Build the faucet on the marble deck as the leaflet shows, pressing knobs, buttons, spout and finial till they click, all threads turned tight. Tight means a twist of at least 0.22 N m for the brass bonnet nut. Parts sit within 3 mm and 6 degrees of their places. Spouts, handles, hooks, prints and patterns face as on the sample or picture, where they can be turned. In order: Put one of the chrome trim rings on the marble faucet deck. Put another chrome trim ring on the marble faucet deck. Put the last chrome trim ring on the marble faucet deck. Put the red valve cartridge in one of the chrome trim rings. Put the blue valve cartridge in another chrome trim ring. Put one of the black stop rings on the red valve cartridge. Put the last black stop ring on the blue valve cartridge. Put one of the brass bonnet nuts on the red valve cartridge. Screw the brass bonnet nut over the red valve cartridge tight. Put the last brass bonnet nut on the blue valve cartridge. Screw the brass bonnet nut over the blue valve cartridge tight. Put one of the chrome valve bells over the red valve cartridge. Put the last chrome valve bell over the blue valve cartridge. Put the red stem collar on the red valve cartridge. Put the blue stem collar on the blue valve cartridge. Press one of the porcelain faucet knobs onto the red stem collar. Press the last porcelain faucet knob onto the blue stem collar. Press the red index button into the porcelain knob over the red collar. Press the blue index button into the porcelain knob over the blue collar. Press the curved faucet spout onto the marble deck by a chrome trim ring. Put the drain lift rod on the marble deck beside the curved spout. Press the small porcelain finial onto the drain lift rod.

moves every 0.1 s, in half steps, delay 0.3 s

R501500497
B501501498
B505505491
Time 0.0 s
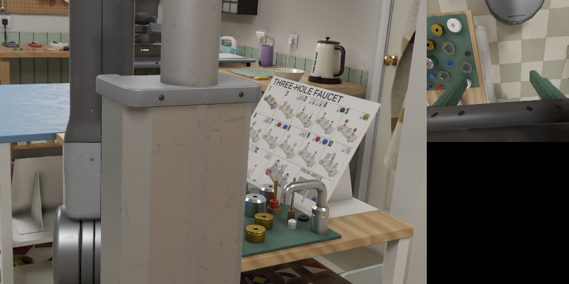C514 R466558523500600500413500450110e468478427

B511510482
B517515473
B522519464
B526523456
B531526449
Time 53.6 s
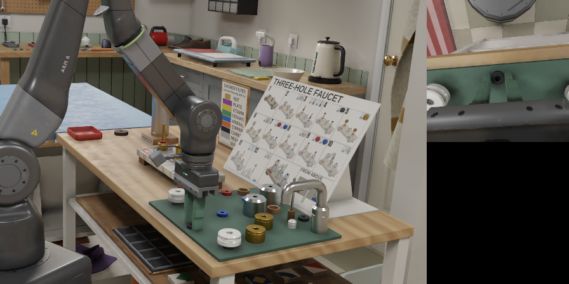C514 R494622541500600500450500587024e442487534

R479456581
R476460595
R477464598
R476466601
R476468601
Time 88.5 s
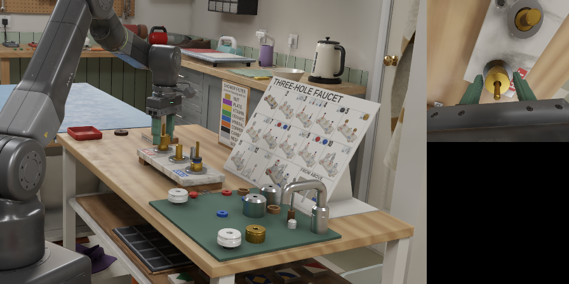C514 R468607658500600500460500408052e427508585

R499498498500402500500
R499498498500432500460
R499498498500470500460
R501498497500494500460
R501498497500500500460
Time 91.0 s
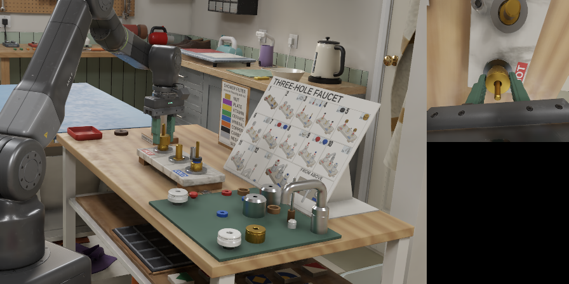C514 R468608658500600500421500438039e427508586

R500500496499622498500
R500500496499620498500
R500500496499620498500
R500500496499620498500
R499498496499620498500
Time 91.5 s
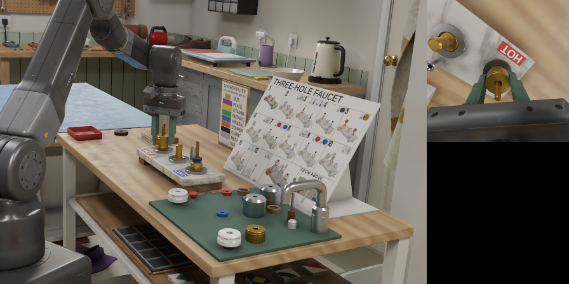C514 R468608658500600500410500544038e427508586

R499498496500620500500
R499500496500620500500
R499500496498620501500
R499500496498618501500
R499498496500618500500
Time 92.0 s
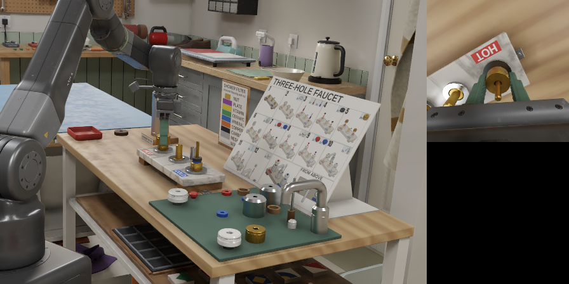C514 R468608658500600500501500600038e427508585

R499500496500620500500
R499500498500618500500
R499500498500604500500
R499498498500584500500
R499498498500550500500
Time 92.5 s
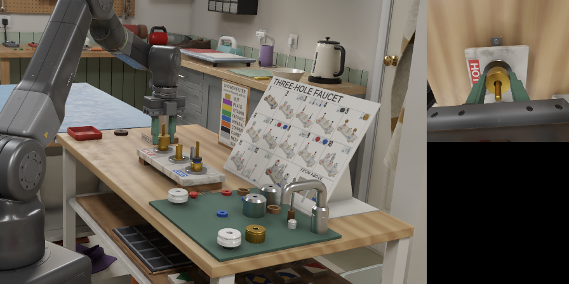C514 R468608658500600500590500543038e427508585

hold
hold
hold
R499498498500500500514
hold
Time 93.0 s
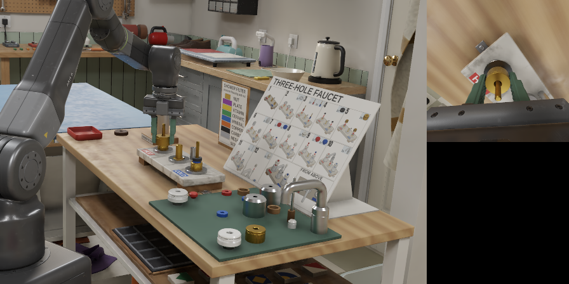C514 R468608658500600500600500493038e427508586

hold
hold
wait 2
R501500497500482500500
R501500497500448500500
R499498498500416500500
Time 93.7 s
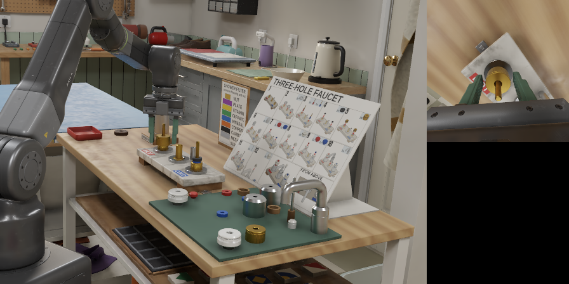C514 R468608658500600500600500493052e427508586

R499498498500396500500
R499498498500386500500
R499498498500382500500
R499498498500380500500
R501498497498380501500
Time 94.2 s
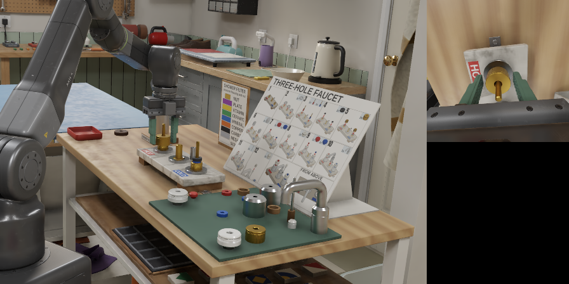C514 R468608658500600500582500557052e427508586

R501498497498382501500
R499498498501382502500
R499498498501382502500
R499498498500382500500
R499498498500380500500
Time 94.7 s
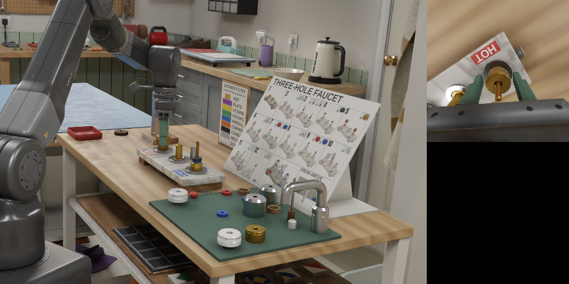C514 R468608658500600499485501599052e427508586

R499498498500380500500
R501498497500382500500
R499500498500382500500
R499500498500382500500
R499498498500380500500
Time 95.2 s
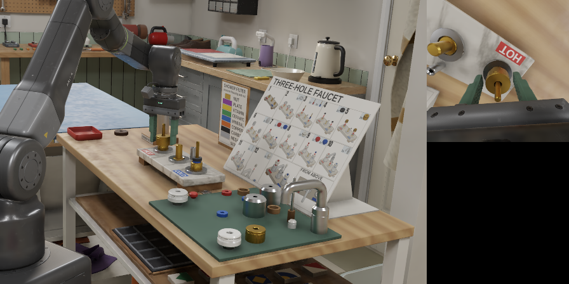C514 R468608658500600500404500529052e427508586

R501498497500380500500
R499498498500382500500
R499498498500382500500
R499498498500382500500
R501498497500382500500
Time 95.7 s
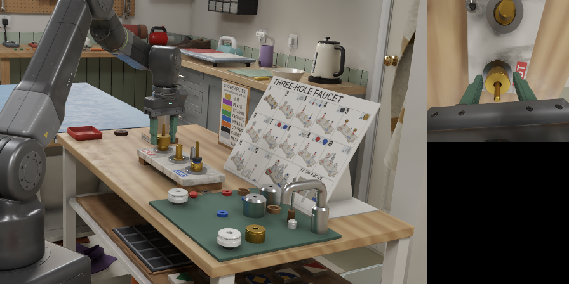C514 R468608658500600500432500427052e427508586

R499498498500380500500
R499498498500388500500
R499498498500404500500
R501498497500432500460
R499498498501468502460
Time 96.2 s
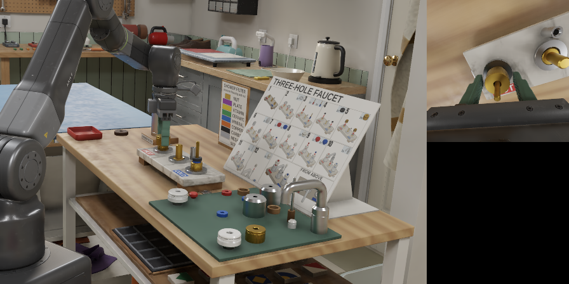C514 R468608658500600500536499407052e427508586

R499498498501492502460
hold
R501498497500502500460
R501498497500502500490
R501498497500500500490
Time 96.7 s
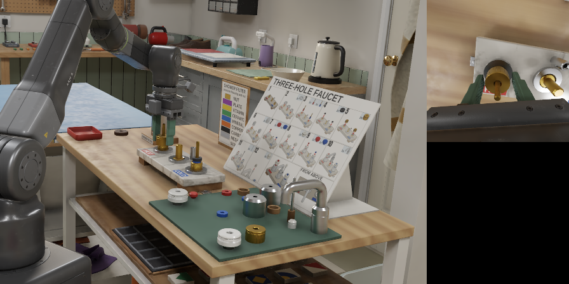C514 R468608658500600500570500429040e427508586

R501498497500500500490
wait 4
R501500497499536498500
R501500497499572498500
R501500497500598500500
R501500497499612498500
R501500497499618498500
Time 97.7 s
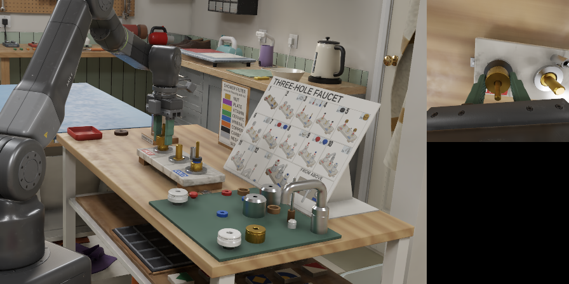C514 R468608658500600500562500421039e427508586

R501500497499618498500
R501500497499618498500
R500500496500618500500
R500500496500620500500
R500500496500620500500
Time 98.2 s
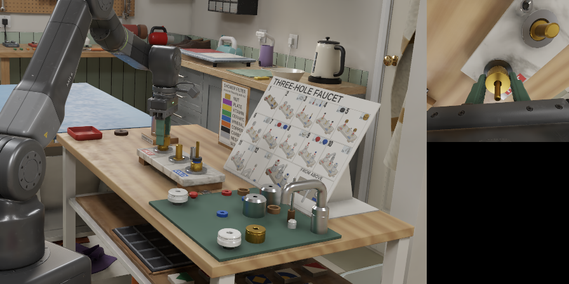C514 R468608658500600500465500406039e427508586

R500500496500618500500
R500500496500618500500
R500500496500620500500
R500500496500620500500
R500500496500618500500
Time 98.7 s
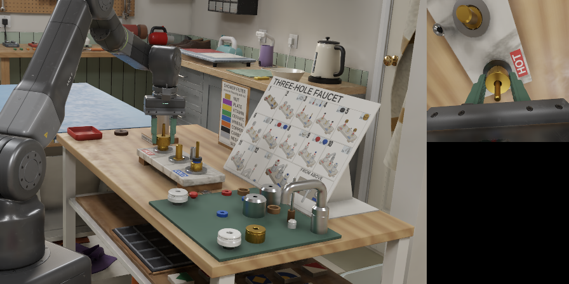C514 R468608658500600500401500490039e427508586

R499500496500618500500
R499500496500620500500
R499500496500620500500
R499500496500618500500
R499500496500618500500
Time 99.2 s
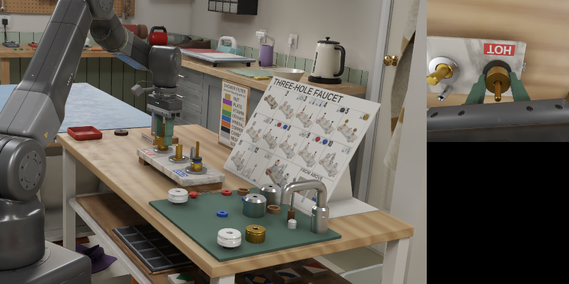C514 R468608658500600500448500585039e427508586

R499500496500618500500
R499500496500620500500
R499500498500620500500
R499500498500616500500
R499500498500604500500
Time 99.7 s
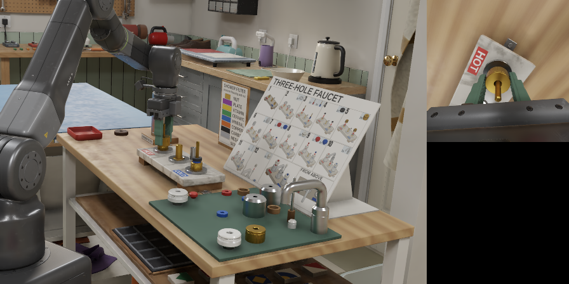C514 R468608658500600500554500584039e427508586

R499500498500586500500
R499500498500550500500
hold
hold
hold
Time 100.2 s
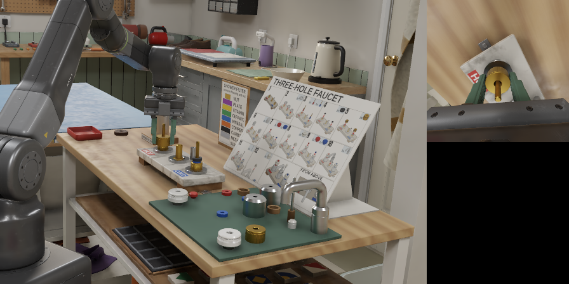C514 R468608658500600500600500500039e427508586

R499500498500500500513
hold
hold
hold
R501498497500482500500
R501498497500452500500
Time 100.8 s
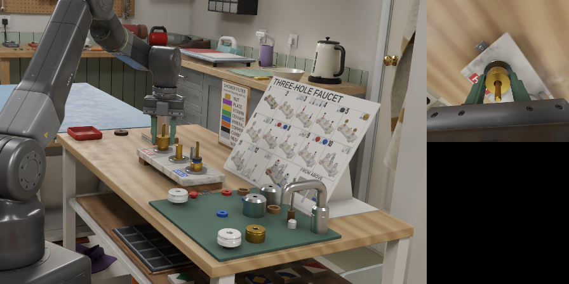C514 R468608658500600500600500493050e427508586

R499498498500422500500
R499498498500402500500
R499498498500394500500
R499498498500390500500
R499498498501390502500
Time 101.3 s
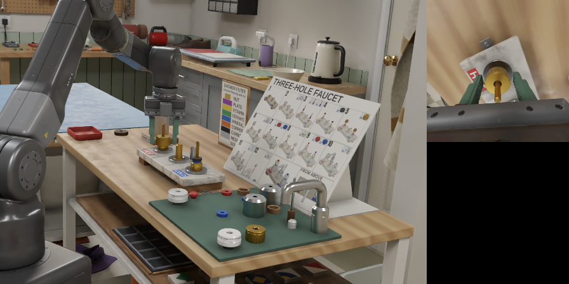C514 R468609658500600499597500526052e427508586

R499498498501390502500
R501498497500390500500
R499498498500390500500
R499498498500390500500
R499498498500390500500
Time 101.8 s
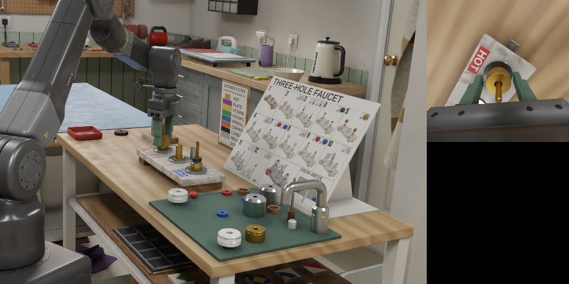C514 R468609658500600500528500596052e427508586

R499498498500390500500
R499498498500390500500
R501498497500390500500
R501498497500390500500
R499498498500398500500
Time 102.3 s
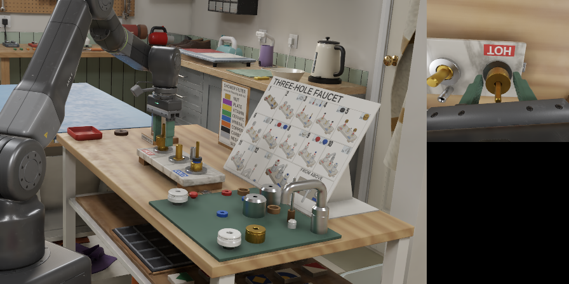C514 R468608658500600500432500573052e427508586

R499498498500410500500
R499498498500436500460
R501498497500470500460
R499498498500494500460
hold
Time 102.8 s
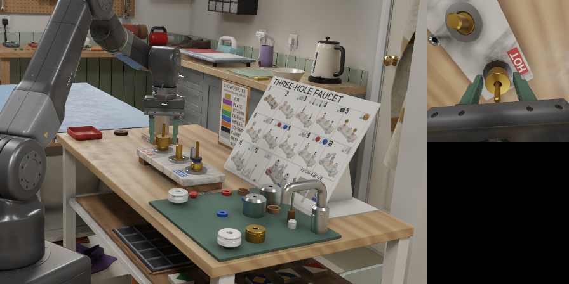C514 R468608658500600500401500485052e427508586

R499500498500500500461
hold
R499500498500518500500
R499500498500550500500
R499500498500582500500
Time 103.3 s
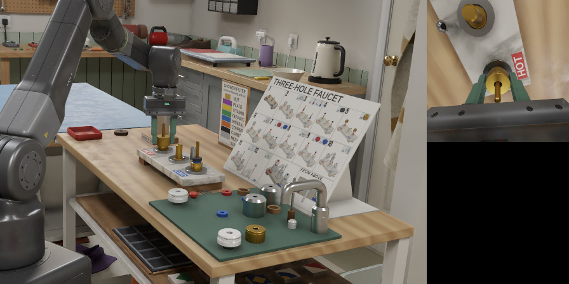C514 R468608658500600500404500472039e427508586

R499500498500602500500
R499500498500612500500
R499500498500614500500
R501500497500614500500
R501500497500614500500
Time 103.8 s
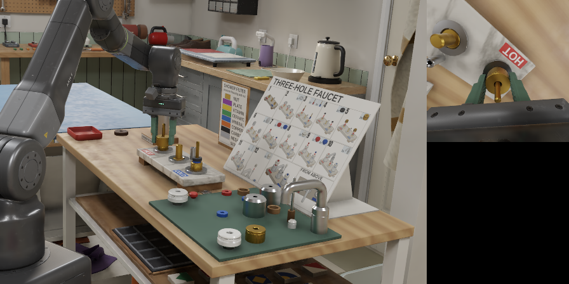C514 R468608658500600500407500536039e427508586

R501500497500616500500
R501500497500616500500
R501500497499616498500
R501500497499616498500
R501500497500608500500
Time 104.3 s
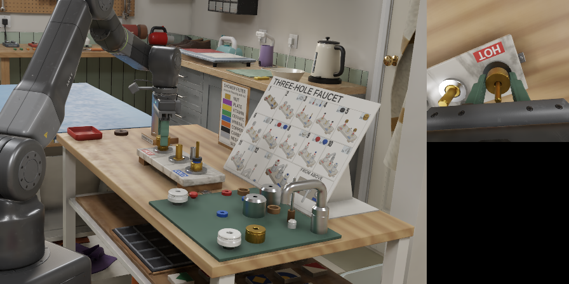C514 R467608658500600500488500599039e427508586

R500500496500596500500
R499500496500572500500
R499500498500536500500
hold
hold
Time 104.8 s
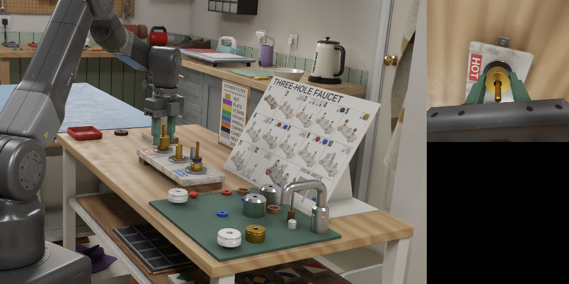C514 R468609658500600500573500568040e428508586

R499500498500500500514
hold
hold
hold
hold
hold
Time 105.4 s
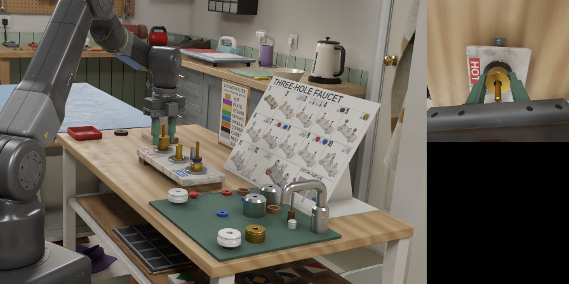C514 R468609658500600500579500561047e428508586

R501494497
R502474495
R506450487
R516438462500492500500
R528436434500480500500
R537450416500456500500
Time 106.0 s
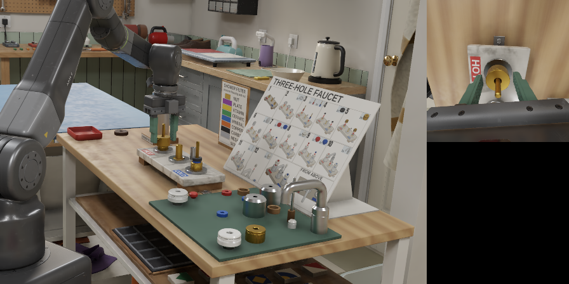C514 R468605658500600500579500561053e427507585

R540466408500434500500
R541480410498422501500
R538488415498418501500
R536494420499416498500
R535496423499416498503
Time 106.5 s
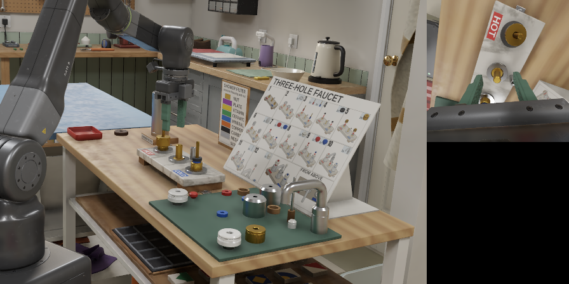C514 R477592638500600500550500586053e428496570

R533498423500418500500
R532500426500418500500
R532502426498416501500
R532502426498416501500
R532504426500416500500
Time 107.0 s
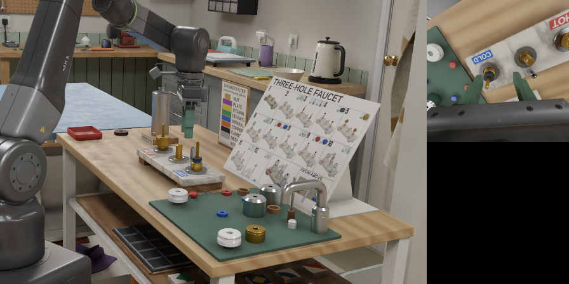C514 R487592617500600501475499597053e430490558

R532506426499416498500
R532506426499418498500
R532506426500418500500
R531510424500416500500
R534512425499416498500
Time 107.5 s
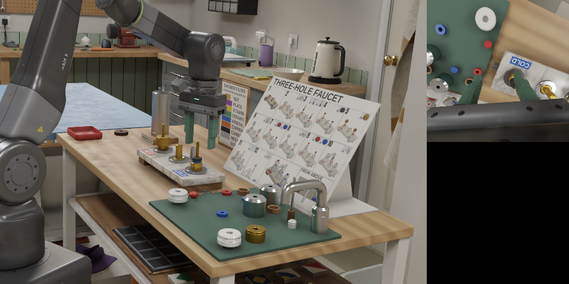C514 R496593597500600500414500550056e433487549

R533512423499416498500
R532512422498416501500
R535512418498418501500
R537516418499418498500
R538518413499416498500
